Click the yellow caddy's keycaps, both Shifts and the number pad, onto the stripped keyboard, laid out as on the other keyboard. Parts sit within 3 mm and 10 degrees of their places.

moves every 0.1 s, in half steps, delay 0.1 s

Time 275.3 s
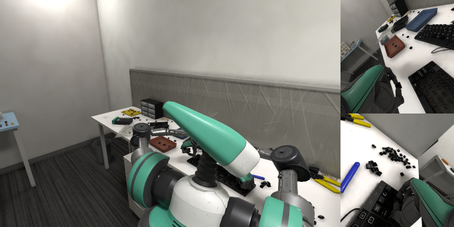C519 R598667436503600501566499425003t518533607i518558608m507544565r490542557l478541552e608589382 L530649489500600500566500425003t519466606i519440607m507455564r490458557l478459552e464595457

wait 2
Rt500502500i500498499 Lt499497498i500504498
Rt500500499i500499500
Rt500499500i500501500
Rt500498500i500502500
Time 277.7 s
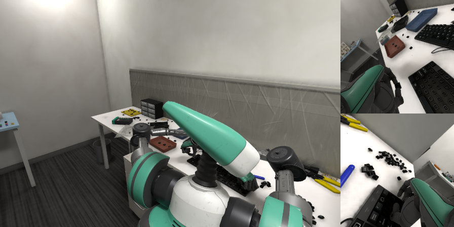C519 R601667433510599490565486425009t517530605i518565608m507543574r490541564l478539559e606591384 L530649489500600500566500425003t518466606i518440607m507455564r490458557l478459552e464595457

R501538497r500499501
Rt501495505
Rt501494507
Rt501493508
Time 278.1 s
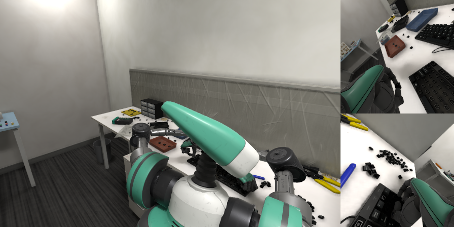C519 R601668434509599492565488425005t517534601i517565608m507543574r490541566l478539559e606592384 L530649489500600500566500425003t518466606i518440607m507455564r490458557l478459552e464595457

R504530495t501492509
R504520495t501491509
R504504495t501490510
R504476495t501490509
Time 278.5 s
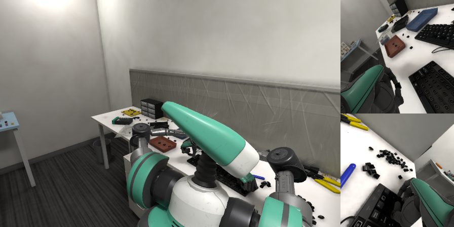C519 R601668434509599492565488425006t517533602i518565608m507543574r490540566l478539559e606592384 L530649489500600500566500425003t518466606i518440607m507455564r490458557l478459552e464595457

R506448495497496499500t501490508 Lt500498500
R524430490505478506500t501493505
R543428483514458515500t500502498
R557440475513446516500t499506495
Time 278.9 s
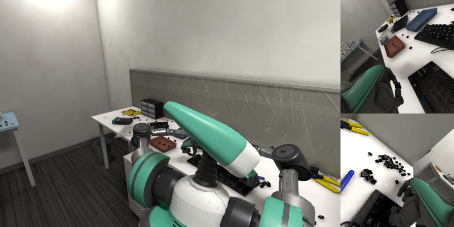C519 R602661433508599491567488427016t518523611i518565608m507543574r490540566l478539559e610585380 L531649489500600500566500425003t518466606i518441607m507455564r490458557l478459552e464595457

R560458476507444510500t499507495
R547476483502456504500t500504497e537470441
R529488490500472500500
R513496495499486498500
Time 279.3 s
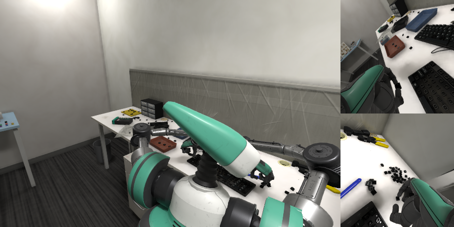C519 R615649428500600500591500459010t517529607i517565608m507543574r490540566l478539559e622576364 L531649489500600500566500425004t518467607i518441607m507455564r490458557l478459552e464595457

hold
R500500500500500500500
hold
hold
hold
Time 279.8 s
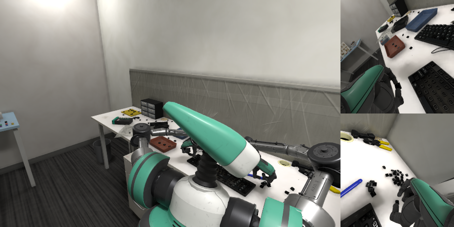C519 R616649428500600500594500465010t518529607i517565608m507543574r490540566l478539559e623575362 L530649489500600500566500425004t518467607i518441607m507455564r490458557l478459552e463595457

hold
R500502500
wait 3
B500503495
B501513481
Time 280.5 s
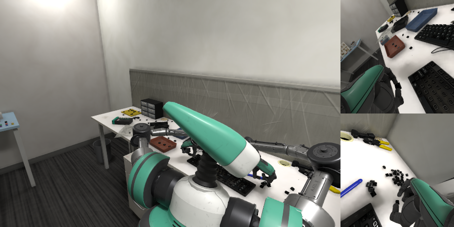C519 R616649428500600500594500465010t518529607i517565608m507543574r490540566l478539559e623575362 L530649489500600500566500425004t518467607i518441607m507455564r490458557l478459552e464595457

B502525462
R496500502 B503534449
B503536445
Lt500496498 B502532450
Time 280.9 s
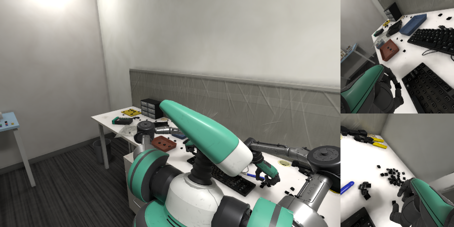C519 R618649424500600500591500458010t518529607i517565608m507543574r490540566l478539559e619575357 L537649491500600500560500420004t518467607i518441607m507455564r490458557l478459552e469595466

B501523464
B501510483
hold
hold
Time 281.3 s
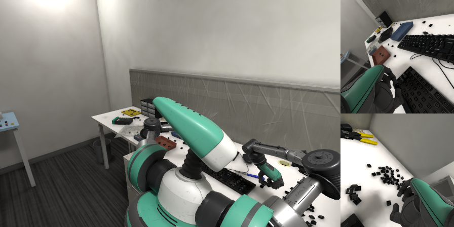C519 R619649418500600500584500446010t518529607i517565608m507543574r490540566l478539559e613575352 L547649496500600500549500413003t518466606i518441607m507455564r490458557l478459552e476595477

hold
hold
hold
hold
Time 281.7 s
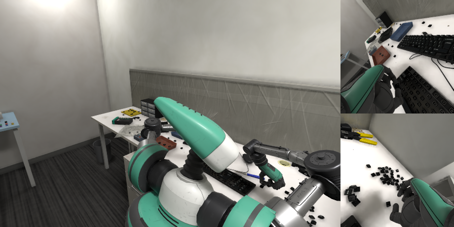C519 R620649417500600500584500447010t518529607i517565608m507543574r490540566l478539559e614575351 L548649495500600500550500413003t518466606i518441607m507455564r490458557l478459552e476595477

hold
R508500489500486500500 L514500497
R518498477500470500500 L532500493500498500500
R536498461500448500500 L564502485500496500500e572484495
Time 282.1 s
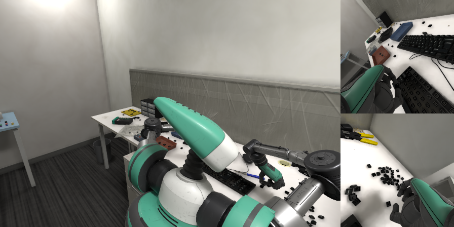C519 R620649417500600500585500447010t518529607i517565608m507543574r490540566l478539559e614575350 L548649495500600500550500413003t518466606i518441607m507455564r490458557l478459552e477595477

R548498449502430499500 L593504479500494500500e601476487
R554500439502420499500 L614504473500494500500e623470473
R555500436499416498500e527544342 L621506465500492500500e628484461
R555498436499414498500e516576334 L616508450502492499500e624498452
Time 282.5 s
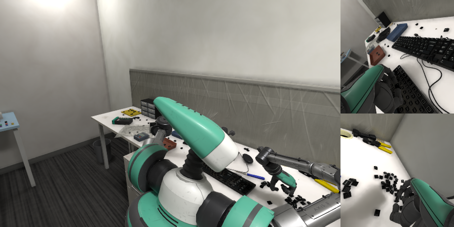C519 R627649409500600500599500486010t518529607i517565608m507543574r490540566l478539559e620575328 L563650492500600500552500415003t517466606i518441607m507455564r490458557l478459552e496591474

R555500436499416498500e498586337 L603516429502492499500e613502444
R555500436501416497500e477578354 L582520406500494500500e594500443
R552498440501420497500e466574380 L563520391500494500500e579490439
R541498452501438497500 L548524383e566498444
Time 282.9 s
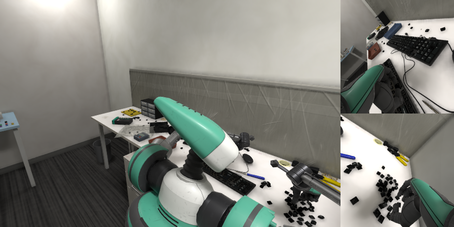C519 R640649394500600500585500553010t518529607i517565608m507543574r490540566l478539559e620591295 L589653477499600500558500418003t517466606i518441607m507455564r490458557l478459552e520590462

R528500468500460500500 L541528382502496499500e561508444
R513498486500480500500 L543530395507494501500e565530438
L548534413513494504500e566562432
L542530441513496504500e552564440
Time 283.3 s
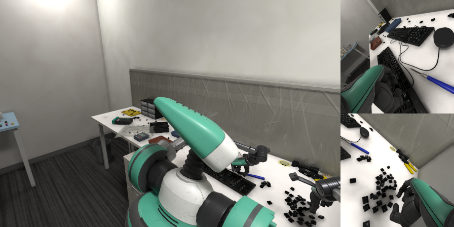C519 R646649387500600500564500577010t518529607i517565608m507543574r490540566l478539559e615598284 L597658455499600501560502420003t517466606i518441607m507455564r490458557l478459552e535592449

R500500500 L527522466511498503500e534546456
L512508487507498501500e515522477
hold
hold
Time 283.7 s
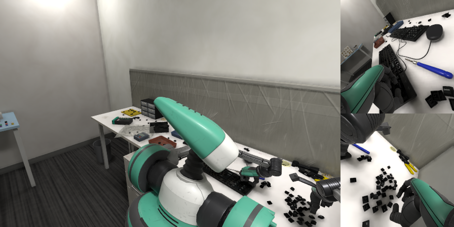C519 R647649387500600500563500578010t518529607i517565608m507543574r490540566l478539559e615599284 L605664444495599510563511423003t517466606i518441607m507455564r490458557l478459552e543603439

L500500500
hold
L500500500500502500500
L503504501
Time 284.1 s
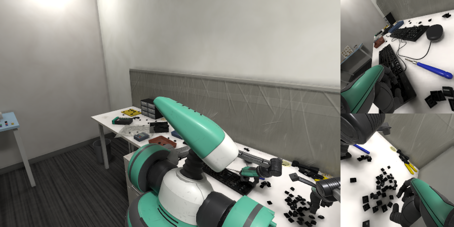C519 R646649387500600500563500578010t518529607i517565608m507543574r490540566l478539559e615598284 L605664444496599511563511423003t517466606i518441607m507455564r490458557l478459552e543603439

L504508503500504500500e503516501
L503512501
L501514502
L501508502500500500500
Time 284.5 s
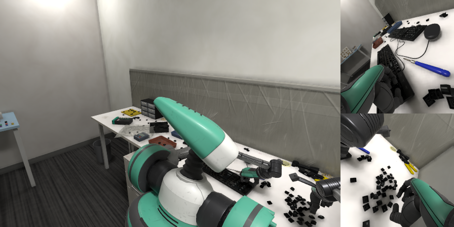C519 R646649387500600500563500578010t518529607i517565608m507543574r490540566l478539559e615599284 L605666444496599511561511421003t517466606i518441607m507455564r490458557l478459552e543605439

hold
hold
hold
R500500500 L498500501497494499500
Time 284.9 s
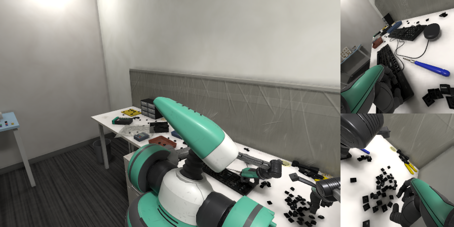C519 R646649387500600500563500578010t518529607i517565608m507543574r490540566l478539559e615598284 L605666445496599511561511421003t517466605i518441607m507455564r490458557l478459552e543605439

L498496501495488498500
L498498501496490497500
L500502500
L500506500
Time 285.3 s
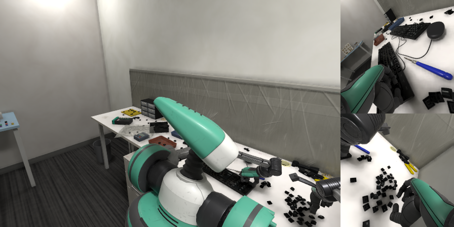C519 R646649387500600500563500578010t518529607i517565608m507543574r490540566l478539559e615599284 L605666445497600508565508425003t517466605i518441607m507455564r490458557l478459552e543606439

L500508500
L500508500
hold
hold
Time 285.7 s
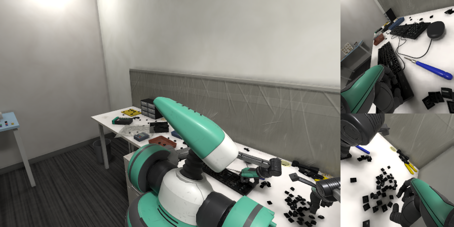C519 R646649387500600500563500578010t518529607i517565608m507543574r490540566l478539559e615599284 L605666445497600508566508425003t517466605i518441607m507455564r490458557l478459552e543606439

L500500500
L502496499
hold
L500502500
L499506498
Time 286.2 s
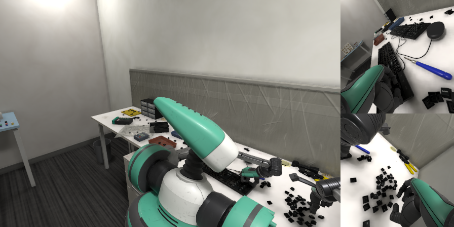C519 R646649387500600500563500578010t518529607i517565608m507543574r490540566l478539559e615599284 L605666445497600508565508425003t517466605i518440607m507455564r490458557l478459552e543606439

L499508498
L500508500
hold
L500506500
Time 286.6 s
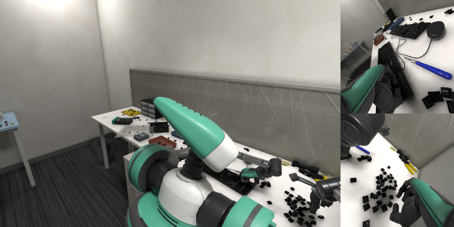C519 R646649387500600500563500578010t518529607i517565608m507543574r490540566l478539559e615599284 L605666444497600508566508425003t517465605i518440607m507455564r490458557l478459552e543606439

hold
L500504500
L500500500
L501496497
hold
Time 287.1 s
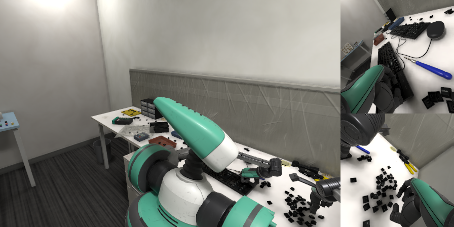C519 R646649387500600500563500578010t518529607i517565608m507543574r490540566l478539559e615599284 L605666444497600508566508425003t517465605i518440607m507455564r490458557l478459552e543606439

L500502500
L500506500
L500508500
L500508500
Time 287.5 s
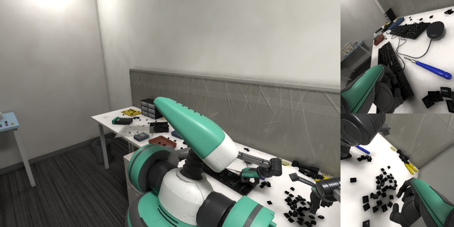C519 R646649387500600500563500578010t518529607i517565608m507543574r490540566l478539559e615599284 L606666444497600508566508425003t517465605i518440607m507455564r490458557l478459552e543606439

hold
L500506500
Lt502498500
Lt501499500i500503499
Li500501500
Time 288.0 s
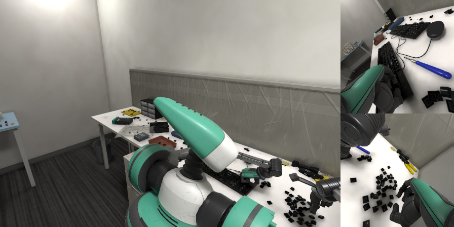C519 R646649387500600500563500578010t518529607i517565608m507543574r490540566l478539559e615599284 L606666444497600508566508425003t517465605i518440607m507455564r490458557l478459552e543606439

Lt500501500i500499500
hold
Lt500503501i500498500
Lt500504502i500497500
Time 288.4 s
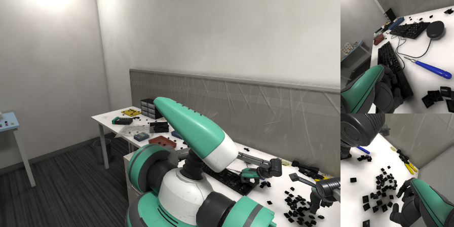C519 R646649387500600500563500578010t518529607i517565608m507543574r490540566l478539559e615599284 L606666444497600508565508425003t517466605i518440607m507455564r490458557l478459552e543606439

hold
Lt500504501i499497501
hold
Li499498502
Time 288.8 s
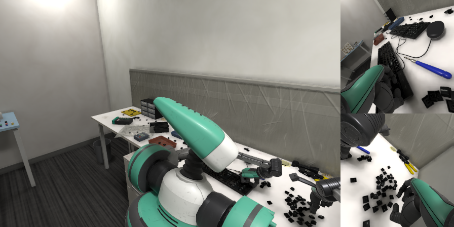C519 R646649387500600500563500578010t518529607i517565608m507543574r490540566l478539559e615599284 L606666444497600508566508425006t517467604i518438606m507455564r490458557l478459552e543606439

Lt500503502
Lt500503502i499498502
hold
Lt500503503
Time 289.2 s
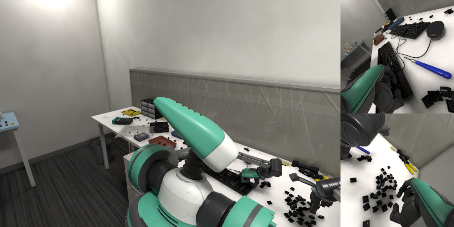C519 R646649387500600500563500578010t518529607i517565608m507543574r490540566l478539559e615599284 L606666444497600508566508425008t517469604i518437606m507455564r490458557l478459552e543606439

L500500500i499498502
L500488500e501486497
L494482505500500504500t500503502e500480500
L484486517503498510500i500500499e497474499
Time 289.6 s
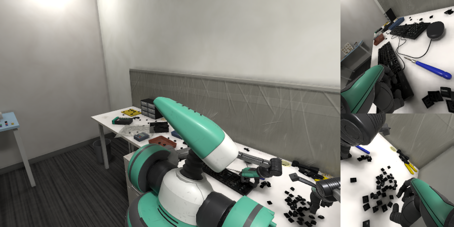C519 R646649387500600500563500578010t518529607i517565608m507543574r490540566l478539559e615598284 L606665444497600508565508425009t517470606i518436608m507455564r490458557l478459552e543605439

L478496523504498512500t500500499m500501504r500500502l500500502e496478502
L484502517504500507500t500499499m500501507l500500503e497492504
L489508505m500501507r500501506l500501503
L492508502l500500503
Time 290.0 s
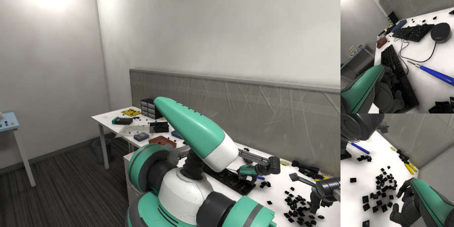C519 R646649387500600500563500578010t518529607i517565608m507543574r490540566l478539559e615598284 L602664448491599510565514425010t517471606i518436607m507456568r490458559l478459554e543601439

L494508501r500502503
L495508503r500500502l500500501
L495508503r500500501
L495510503t501502503
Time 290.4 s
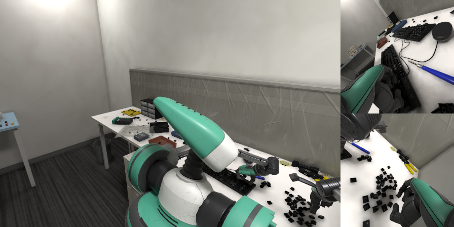C519 R646649387500600500563500578010t518529607i517565608m507543574r490540566l478539559e615598284 L601664448491599510565514425008t517469604i518436607m507457572r490460563l478459557e542601441

L495510503l501501501
hold
L496508502t500503504
L498502501
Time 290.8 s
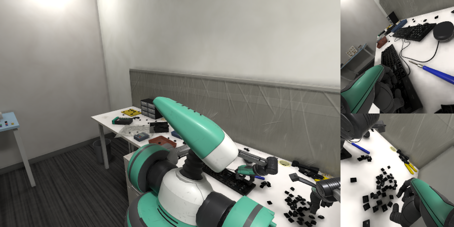C519 R646649387500600500563500578010t518529607i517565608m507543574r490540566l478539559e615598284 L600664448491599510565513425007t518468605i518436607m507457572r490459564l479460558e541601442

L502496499t500504504
L512494489t500504503
L522494477t500502501m500500501e520498465
L526496471t500501499l500500501e523500457
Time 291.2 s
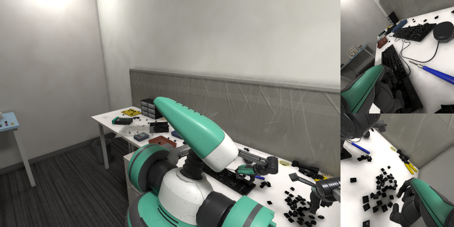C519 R646649387500600500563500578010t518529607i517565608m507543574r490540566l478539559e615598284 L601664448491599510565514425010t517471608i518436607m507457572r490459564l479460558e542601441

L520498478t500499498e518504466
L510500488m500500501r500500501
Li500500501
Lm500500502r500500501l500500501
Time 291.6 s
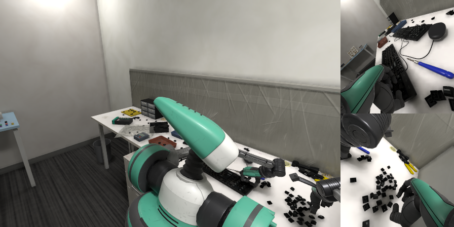C519 R646649387500600500563500578010t518529607i517565608m507543574r490540566l478539559e615599284 L605663443490599510565514425010t517471607i518436607m507457573r490459564l479460559e545602434

Lr500500501
L500498500
hold
L497498511
L493496522
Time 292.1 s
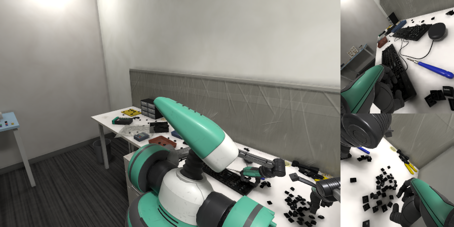C519 R646649387500600500563500578010t518529607i517565608m507543574r490540566l478539559e615599284 L605663443491599510565514425010t517471606i518435608m507457574r490460566l478460559e545602434

L490498525
L492504520
L497506513e496512509
L502506508
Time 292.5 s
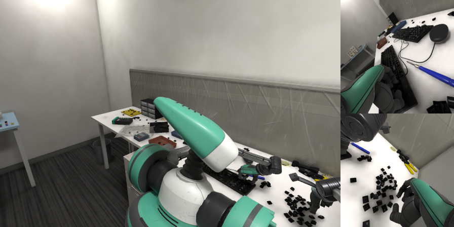C519 R646649387500600500563500578010t518529607i517565608m507543574r490540566l478539559e615599284 L604663448491599510565514425009t517470606i518435608m507457574r490460566l478460559e544601437

L505506504
L505506504
L504504503
L503502501
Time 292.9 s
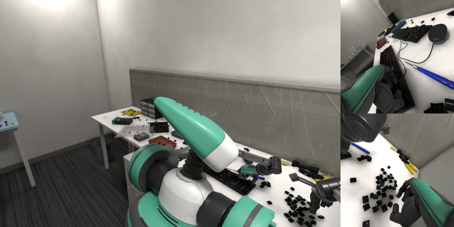C519 R646649387500600500563500578010t518529607i517565608m507543574r490540566l478539559e615598284 L604664449490599510565514425010t517471606i518435608m507457574r490460566l478460559e544603437

L503502501
hold
L501498502
L501492502
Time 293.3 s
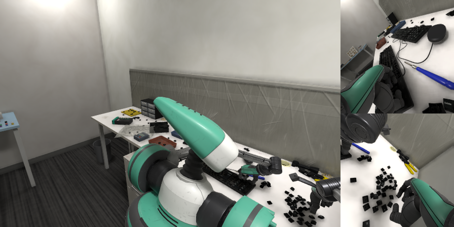C519 R646649387500600500563500578010t518529607i517565608m507543574r490540566l478539559e615598284 L605665449490599510565514425009t517470606i518435608m507457574r490460566l478460559e544604436

L501488493
L500488482
L500492473e503488489
L500496469e506486486
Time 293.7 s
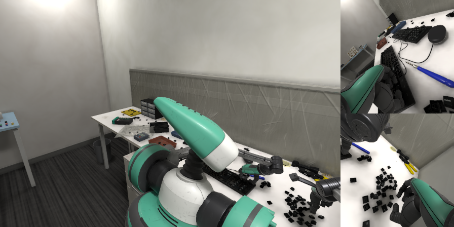C519 R646649387500600500563500578010t518529607i517565608m507543574r490540566l478539559e615598284 L605663448490599510565514425010t517471606i518435608m507457574r490460566l478460559e544603436

L501498475
hold
L499500498
hold
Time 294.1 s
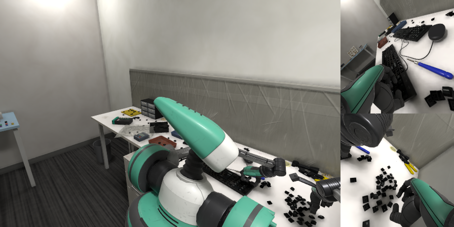C519 R646649387500600500563500578010t518529607i517565608m507543574r490540566l478539559e615599284 L605662443491599510565514425010t517471606i518435608m507457574r490460566l478460559e545601434

L498500501t500502500i500499500
L495500507499500498500t499507500i499493499
L490500512498500496500t499511501i499489499
L487502518495500496500t499510501e482502534
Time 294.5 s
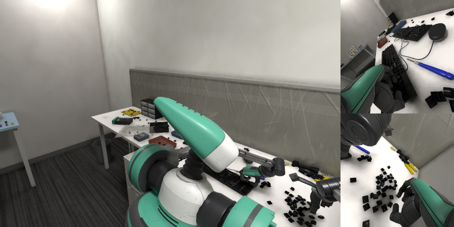C519 R646649387500600500563500578010t518529607i517565608m507543574r490540566l478539559e615599284 L605663444491599510565513425015t517475606i517432608m507457574r490460566l478460559e545601435

L486502521494500496500t499506500e479506538
L484502522494500496500e479506538
L486502521495500494500e479508538
L489504514e484508526
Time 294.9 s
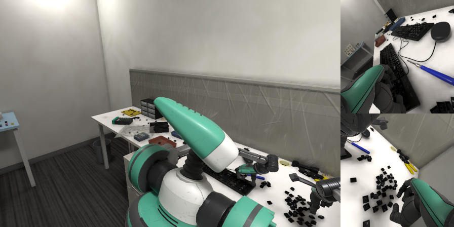C519 R646649387500600500563500578010t518529607i517565608m507543574r490540566l478539559e615599284 L602663447494600506565509425027t516482607i517424607m507457574r490460566l478460559e541601442

L493512508e493514513
L498518501e497520504
L500524500e500522500
L500530500t501500500e499528498
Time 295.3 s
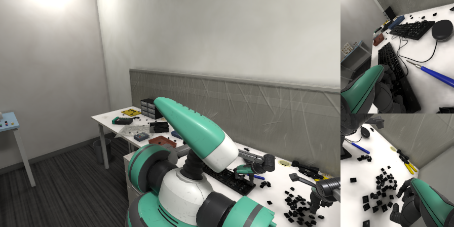C519 R646649387500600500563500578010t518529607i517565608m507543574r490540566l478539559e615599284 L601666450496600505566506425027t515482606i517424607m507457574r490460566l478460559e539604446

L498540501e501532497
L498542501
hold
Lt501504502
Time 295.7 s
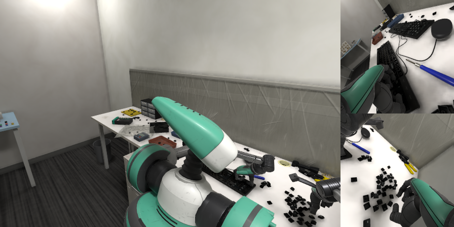C519 R646649386500600501563499578010t518529607i517565608m507543574r490540566l478539559e615598284 L601666449499600504566504425024t516479605i517424607m507457574r490460566l478460559e538607446

hold
Lt502503502i500501500
L496526505504500507500t502496501i501507500
L496510505t502493502i501509501
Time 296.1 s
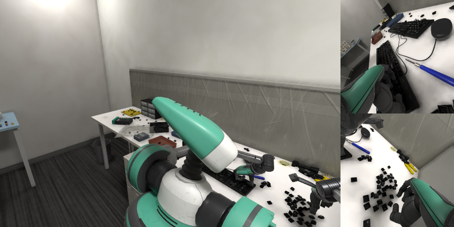C519 R646649386500600501563500578010t518529607i517565608m507543574r490540566l478539559e615598284 L601666449499600503566503425024t516480605i517425607m507457574r490460566l478460559e538607447

L495482507504502507500t500496500i500504499m500500499r500500499l501500499e501474497
L492452506505510504500t501493499i501504498m500500497r500500497l501500498e496446505
L486444507504534503500t501494499i501504498l500500497e476422519
L478462509499560503500t501495499m500500497r500500497e453428540
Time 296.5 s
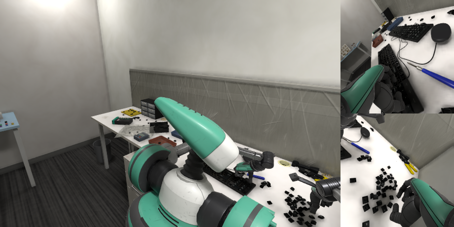C519 R647649387500600500563500578010t518529607i517565608m507543574r490540566l478539559e615599284 L600661450497600504561505421014t517473605i518432606m507457573r490460564l479460558e537602448

L473478514496576502500t500504502i499499502m500500502r500500503l500501502e436446555
L472486516496582502500t500500501i499501502e425462561
L472486516496582502500t500496499i500506499m500500502r500500502l500500502e417466558
L474484515496582500500t500501500i500501500m500500501r500500501l500500501e410482557
